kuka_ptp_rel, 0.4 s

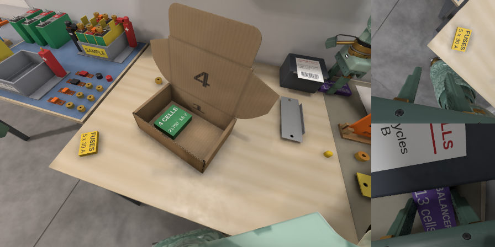R joints 119 68 -121 56 133 -93 -50, 519 -622 19, -1 0 -100, 89 -46 -1, 57. L joints 151 65 -116 126 151 -113 94, 414 286 185, 0 0 -100, -1 -100 0, 39. Torso joints 189. Base. Camera 206 -16 409, 55 -13 -82, -22 -98 0

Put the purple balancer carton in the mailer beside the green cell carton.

R: PTP_REL {A1 10.85, A2 6.88, A3 1.27, A4 12.57, A5 -1.49, A6 -11.86, A7 12.11}
R: GRIP(54.5)
L: PTP_REL {A1 0.14, A2 0.08, A3 -0.02, A4 0.15, A5 0.13, A6 -0.08, A7 0.12}
